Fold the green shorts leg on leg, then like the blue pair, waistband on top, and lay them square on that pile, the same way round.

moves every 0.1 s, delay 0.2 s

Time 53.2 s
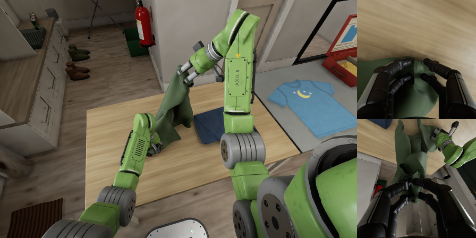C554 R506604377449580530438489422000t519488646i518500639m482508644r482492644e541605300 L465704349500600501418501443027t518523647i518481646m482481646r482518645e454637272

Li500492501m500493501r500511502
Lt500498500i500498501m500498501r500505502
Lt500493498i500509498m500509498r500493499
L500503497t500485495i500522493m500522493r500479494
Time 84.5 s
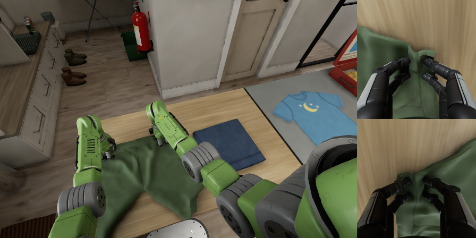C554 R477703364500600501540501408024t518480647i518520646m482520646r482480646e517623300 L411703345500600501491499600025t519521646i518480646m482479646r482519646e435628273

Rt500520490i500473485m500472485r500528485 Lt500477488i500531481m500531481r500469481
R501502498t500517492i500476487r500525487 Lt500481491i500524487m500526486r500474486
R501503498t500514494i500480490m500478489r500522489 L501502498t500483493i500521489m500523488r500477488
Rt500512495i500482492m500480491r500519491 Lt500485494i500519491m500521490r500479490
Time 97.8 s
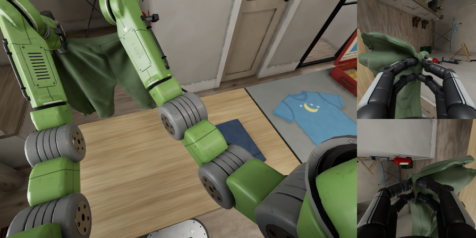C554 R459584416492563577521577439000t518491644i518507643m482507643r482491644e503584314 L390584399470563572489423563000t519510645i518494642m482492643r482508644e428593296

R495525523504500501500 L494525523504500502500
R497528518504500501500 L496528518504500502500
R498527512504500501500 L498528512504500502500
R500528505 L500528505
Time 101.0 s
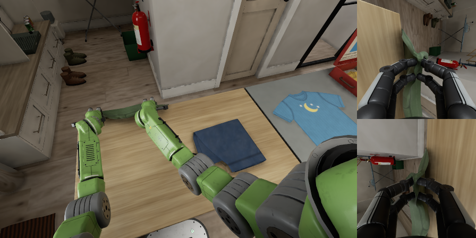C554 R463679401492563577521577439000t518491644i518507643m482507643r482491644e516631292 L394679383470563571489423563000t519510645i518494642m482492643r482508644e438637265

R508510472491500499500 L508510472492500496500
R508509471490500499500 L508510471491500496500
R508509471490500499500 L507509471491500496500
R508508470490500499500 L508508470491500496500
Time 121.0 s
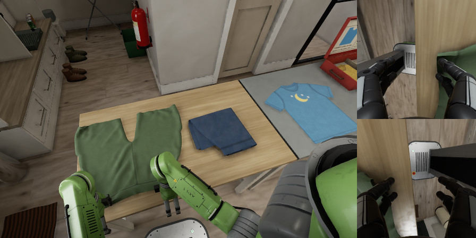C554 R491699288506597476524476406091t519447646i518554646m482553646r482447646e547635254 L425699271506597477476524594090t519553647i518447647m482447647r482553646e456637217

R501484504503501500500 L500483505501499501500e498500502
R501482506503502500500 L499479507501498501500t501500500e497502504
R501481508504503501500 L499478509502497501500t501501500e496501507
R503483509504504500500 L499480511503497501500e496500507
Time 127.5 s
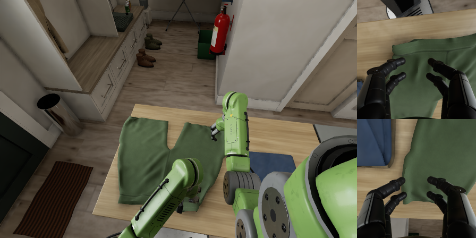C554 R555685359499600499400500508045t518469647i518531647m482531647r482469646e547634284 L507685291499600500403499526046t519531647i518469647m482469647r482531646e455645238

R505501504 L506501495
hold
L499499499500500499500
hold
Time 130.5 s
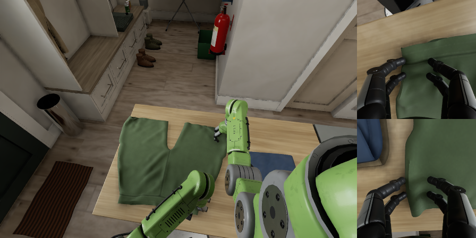C554 R561703365500600500402500520045t518469647i518531647m482531647r482469646e549636289 L516703287500600500409500540046t519531647i518469647m482469647r482531646e457646238

R500503499 L500503499
R500502499 L499503499
R499503499 L499503499
R499499499 L499500499
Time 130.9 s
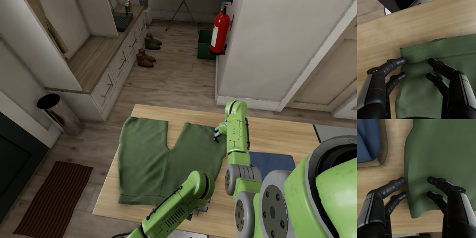C554 R561704365500600500402500520045t518469647i518531647m482531647r482469646e549636289 L517704288500600500408500540046t519531647i518469647m482469647r482531646e457647239

hold
Rm500501500
hold
hold
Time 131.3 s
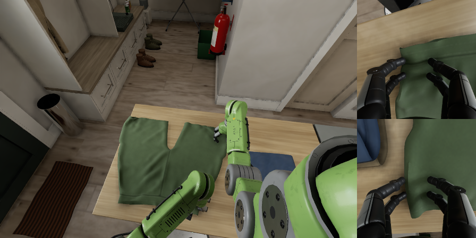C554 R561704365500600500402500520045t518469647i518531647m482531647r482469646e549636289 L516704288500600500408500540046t519531647i518469647m482469647r482531646e457647239

hold
R499500499 Lt499500500i500501500m500501500
R499501499 L499501499
R500502499m500500501 L499502499
L499503499
R499502499500500500500t500501500
R498503499t500510497i500487497m500487497r500513497 L497502500500501500500t500490498i500514497m500514497r500486497
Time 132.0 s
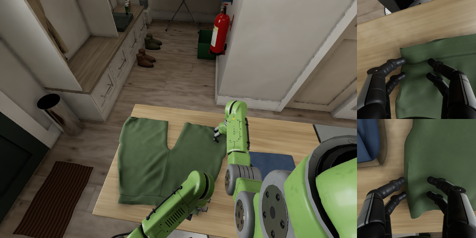C554 R561704365500600500402500519045t518469647i518531646m482531646r482469646e549636289 L516704288500600500408500540046t518531647i518469647m482469647r482531646e457647239

R497503499t500523492i500469489m500469489r500531489 L496503501t501478493i500531489m500531489r500469489
R497502499t500534485i500454476m500454476r500546477 L496502501t501466485i500545477m500545477r500455477
R497501500t500531485i500458475m500459475r500541476 L497501500t500468484i500541475m500541475r500459475
R497500500t500520491i500474486m500473485r500526486 L497500500t500480491i500524488m500527486r500473486
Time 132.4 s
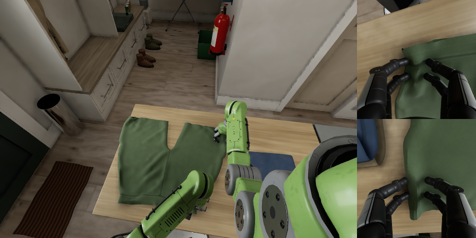C554 R561705366499600500402499519022t518480644i518519643m482518644r482482643e549637290 L516704288500600500409500541023t518521644i518482643m482482643r482518643e457647239

R497501499t500515494i500479491m500478490r500521491 L497501499t500483494i500520492m500523490r500477490
R497501499t500513495i500481492m500480492r500519493 L497503500t500485494i500519492m500521491r500479491
R496502499t500520490i500473485m500472484r500527485 L496504500t500478489i500527485m500529483r500471483
R496503499 L495504500t500479490i500526486m500528484r500472484
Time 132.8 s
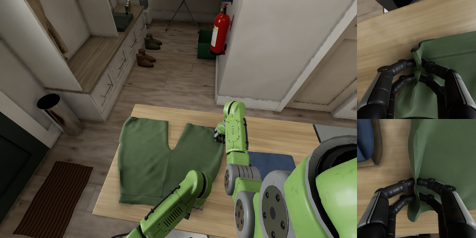C554 R559705366500600500402500520001t518490642i518507641m482508641r482492640e549637290 L515705288500600500409500541001t519511642i518494640m482492641r482508641e456647238

R496503499t500526486i500467478m500466477r500533478 L495504500t500475485i500532479m500534477r500466477
R495504499t500527484i500466476m500464475r500535476 L495504500t500473484i500534477m500536475r500464475
R495504499i500465476 L494504500t500473483i500535476m500537474r500464474
R495503499 L494504500
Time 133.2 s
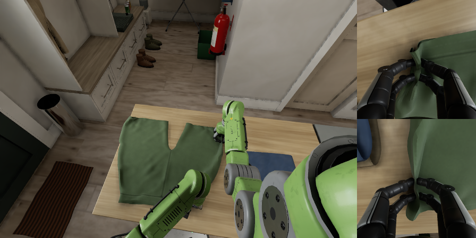C554 R558705367500600500402500519001t518490643i518507641m482508642r482493641e548636291 L514705289500600500409500541001t519510643i518493641m482492642r482508642e456647239

Rm500464474 L495504500
Rt500527483i500465475
L497503499
R498504498
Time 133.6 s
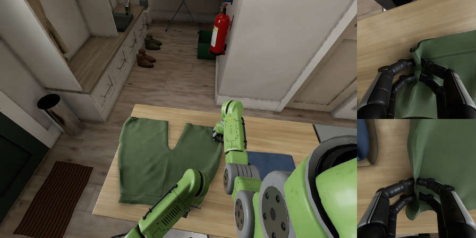C554 R557705367500600500402500519001t518490643i518507642m482508642r482493641e548636291 L513705290500600500409500541000t519509643i518493641m482492642r482508642e455647239

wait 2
R497498498 L497500499500499500500
R496492498 L497497499
R495484499 L496493500500499500500
R495476499m500463474 L496488499500498500500
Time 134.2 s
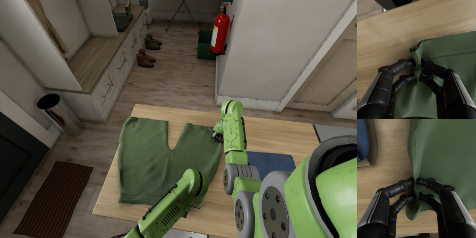C554 R557704366500600500402500519001t518490643i518507642m482508642r482493641e548636290 L512704289500600500408500540000t519510643i518493641m482492642r482508642e455647238

R494471499 L496485498501498500500
R492469499 L496484498501498501500
R490468500r500536475 L495484499500498501500
R489470501 L494484500500498500500i500535476r500463474
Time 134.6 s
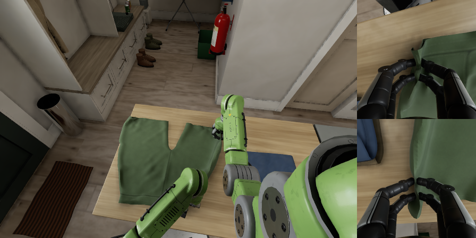C554 R555694366500600500402500520001t518490643i518507642m482508643r482492642e547635289 L511699289500600500408500538000t519510643i518494641m482492642r482508642e455647237

R488470502 L493484500500497500500
R487470501m500463473 L492485499t500472483m500537473
R485470501 L492485499500498500500
R484471501 L492485500500498500500
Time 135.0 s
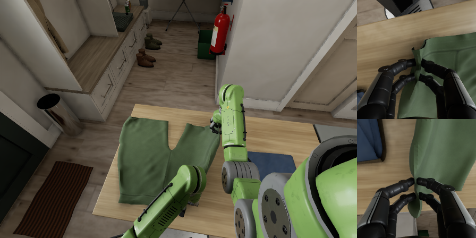C554 R550681367500600500402500520001t518490643i518507642m482508643r482493642e546632290 L508692290500600501406500535000t519510643i518494641m482492643r482508642e454646237

R483473501 L490487500499498500500m500538473r500463473
R482474502501500501500 L490487500499498500500i500536475
R480475502 L489487500500497500500
R478475502501500501500 L488487500500497499500t500471482
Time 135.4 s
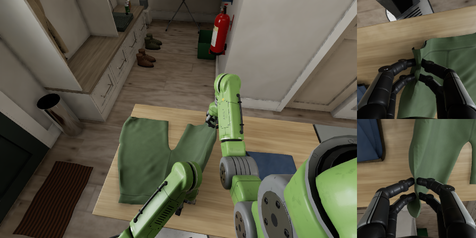C554 R543669368500600500402500520001t518490643i518507642m482508643r482493642e544628293 L505686290501600500405501532000t518510644i518494641m482492643r482508642e453645236

R476476503502500501500e492485505 L487488500500498499500e498499499
R475478503e496491502 L486489501500498499500m500538472e496496497
R475480502501499501500 L486491500499498499500i500536474
R474482503502499501500 L486492501499498499500r500462473
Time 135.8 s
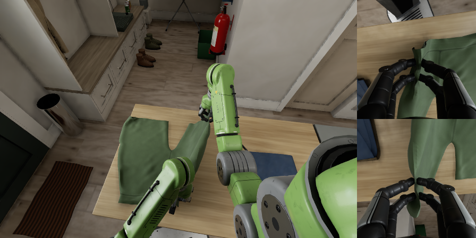C554 R534659369498600503402498520001t518490643i518507642m482508643r482493642e541623295 L500681290502600500404502529000t518510644i518494642m482492643r482508642e452645235

R473486503503500502500 L486493501500497498500
R473487504504500502500 L485494501500497498500
R471487504504500502500 L484494500499498498500
R470488503504500503500 L484494501499498497500
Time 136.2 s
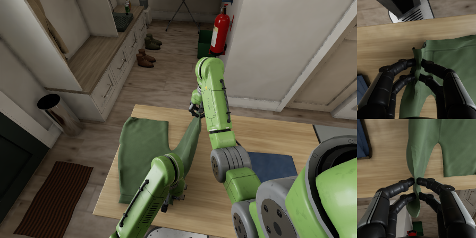C554 R522653371497600506402495519001t518490643i518507642m482508643r482493642e537621297 L494678291505600499403505525000t518510644i518494642m482492643r482508643e450644233

R470489503505500503500 L483495501499498497500
R470491503505500502500 L483496501499498497500
R469492504505500503500 L483497501499498497500
R469493504504500503500 L484497501499497497500
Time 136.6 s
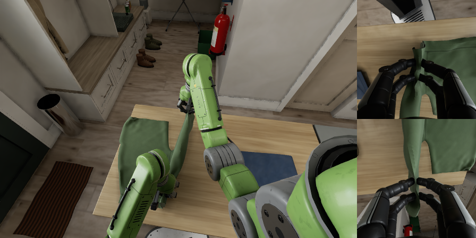C554 R509648374494599513402491519001t518490643i518507642m482508643r482493642e533621299 L487676292510599498403510522000t518510644i518494642m482492643r482508643e448643230

R469495503504500503500 L484498501499497497500
R470498503505500503500 L484500502499498498500
R470501504505500503500 L484501501499498498500
R470502504505500503500 L484502501499498497500
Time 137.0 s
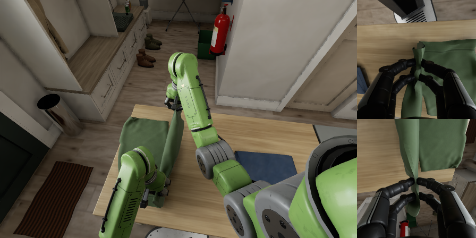C554 R496646376490598519403486518001t518490643i518507642m482508643r482493642e527622301 L480675293515599497403516518000t518510644i518494642m482492643r482508643e447643228

R469505503505500502500 L484503501499498497500
R469507503505500502500 L483504501499498498500
R470508503505500503500 L484505501499497498500
R471509504505500503500 L484506501499497497500
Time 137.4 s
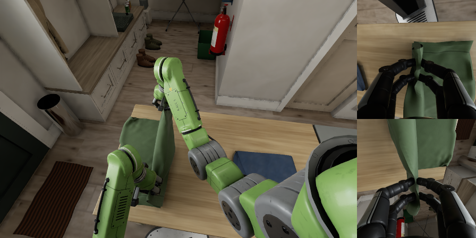C554 R482648378487596525403483517001t518490643i518507642m482508643r482493642e522623301 L473676294520598496403520515000t518510644i518494642m482492643r482507643e448643226

R472510504505500503500 L485506501499498497500
R473511503506500503500 L486506501499498497500
R475512503506500503500 L487507501499498498500
R475514503505500503500 L487508501499498498500
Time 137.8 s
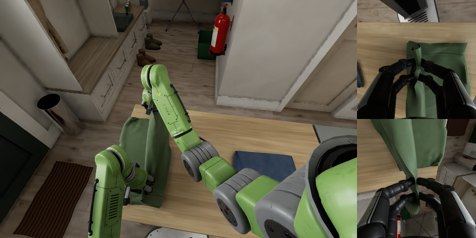C554 R469653381484593532404478516001t518490643i518507642m482508643r482493642e517625301 L466679295525597495404525511000t518510644i518494642m482492643r482507643e449643225

R475516503505500503500 L487509501499498497500
R476519502505500503500 L488510500499498497500
R477521502505500503500 L488511500499498498500
R479523502505500503500 L489513500499497498500m500539471
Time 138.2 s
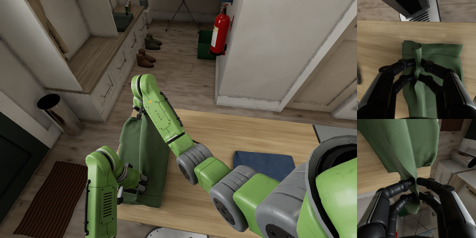C554 R457660383481591538405474514001t518490643i518507642m482509643r482493642e513626299 L460682296529595494405530508000t518510644i518494642m482492643r482507643e449644226

R482524502505499503500 L490512500499497498500
R484524502505499503500 L491511500499498498500
R486525501504500502500 L493512500499498498500
R487525501 L494512500499498499500
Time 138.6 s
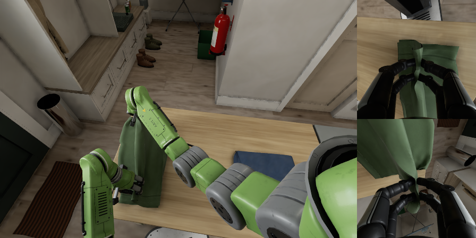C554 R448670384477587543405470512001t518490643i518507642m482509643r482493642e511627297 L455688296533594494406533504000t518510644i518494642m482492643r482507643e450645226

R488527501502500501500 L494511499
R489527501e497500501 L495511499499498500500e500484500
R492526500 L496511499
R494522500501500501500 L497509499500498500500
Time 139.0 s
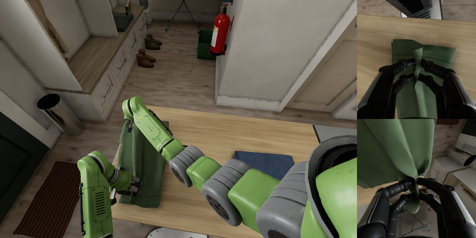C554 R442683385477586546406468511001t518490643i518507642m482509643r482493642e508626298 L452693297535594494406535501000t518510644i518493642m482492643r482507643e450646227

R496519499501500501500 L499507499
R498514500 L500505499500499500500
R500507500
hold
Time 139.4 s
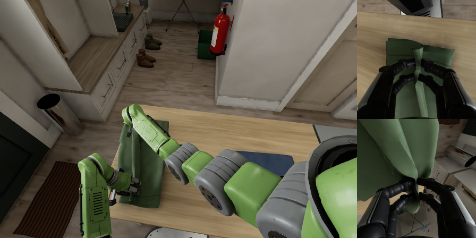C554 R439692385476585547406467511001t518490643i518507642m482509643r482493642e505625299 L451697297535593494406535499000t518510644i518493642m482492643r482507643e450642227

L501499499
hold
hold
R501500500 L501500499500500502500
R500501500 L501501499500499504500
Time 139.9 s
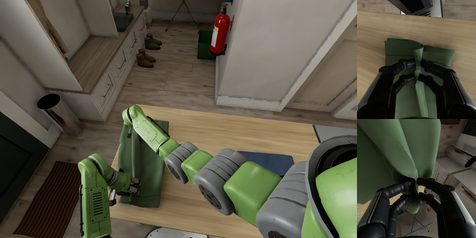C554 R439693385476585547406467511001t518490643i518507642m482509643r482493642e505624300 L451697297535593494406535499000t518510644i518493642m482492643r482507643e450642227

R499502500 L501501499501498507500
R498503500501500500500 L501501499501498509500
R499503500 L501502499501499510500
R499503500 L500502500502499510500
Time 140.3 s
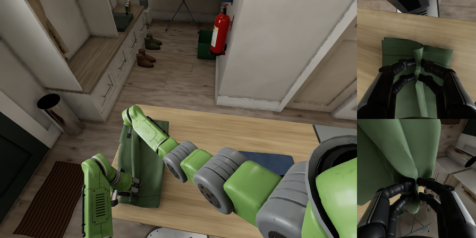C554 R438694385476585547406467511001t518490643i518507642m482509643r482493642e504623300 L450698297528596495404528497000t518510644i518494642m482492643r482507643e451642225

R498503500 L501502500502498510500
R498503500 L501502499501498510500
R498503500 L501502499501498510500r500462472
R499503501 L500502500502498509500
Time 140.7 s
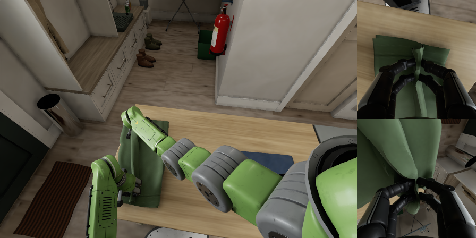C554 R437696386476585547406467511001t518490643i518507642m482509643r482493642e503621301 L450699297514599497401514496000t518510644i518494642m482492643r482507643e450642223

R499503500 L501502500502499507500
R500501500501500501500t500527484i500465475m500463473r500535475 L501501499501499505500i500536474m500538472r500463473
Rt500517491i500476486m500474484r500524486 Lt500484491i500522487m500525485r500476486
Rt500496500i500501500m500500498r500498500 L501500499500500501500t500511501i500491502m500493501r500508501
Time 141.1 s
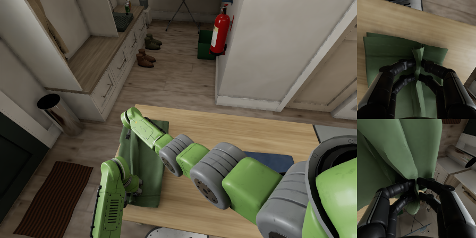C554 R436698386476585547406467511001t518490643i518507642m482509643r482493642e501618303 L449700298502600500400502493000t518510644i518494642m482492643r482507643e449642221

Rt500481503i500521504m500520503r500479504 Lt500530503i500466505m500468504r500532504
Rt500478503i500526504m500524503r500474504 Lt500533502i500460504m500463503r500537503
Rt500481503i500523504r500477504 Lr500531502
Rt500493501i500510501m500509501r500490501 Lt500508500i500487500m500488500r500513500
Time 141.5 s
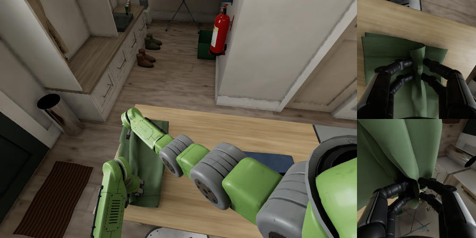C554 R436698387475584548406467510021t518479645i518516644m482517644r482483644e501619303 L449701298500600499400500493037t518529647i518477646m482476646r482524646e449642221

Ri500502500r500498500 Li500498500m500497500r500503500
Ri500498500m500499500r500502500 Lr500499500
R501499499t500505499i500492499m500493499r500508499
Rt500509498i500487497m500487497r500513497
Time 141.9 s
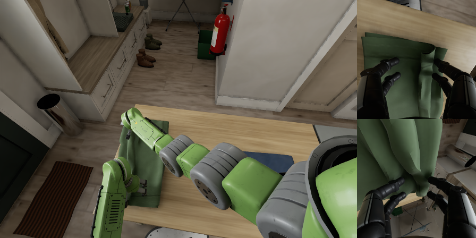C554 R436698387475584548406467510048t518468647i518531646m482531646r482468646e501619303 L449701298500600499400500493072t518544647i518456647m482456647r482544647e449642221

Rt500509498i500487497m500487497r500513497
Ri500493499m500493499r500507499
Rt500502501i500498501m500498501r500501501
Ri500501501
